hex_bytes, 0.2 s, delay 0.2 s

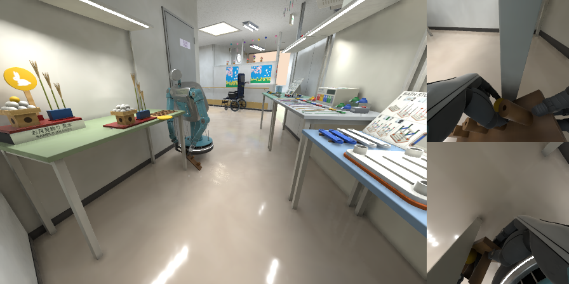R -400 806 1754, 82 52 -25, -46 85 24, 7, tips 14 32 125, 20 53 126, 4 55 125. L -336 830 1710, -56 82 14, -5 -20 98, 18, tips 15 -24 124, 15 -70 125, 6 -44 63. Base. Camera 1036, -1 37 93, 100 1 0

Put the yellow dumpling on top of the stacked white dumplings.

800800800800800800FFF8008008008008008008008008008087FB7C2800800800F6F800800800800800800800800800800800800
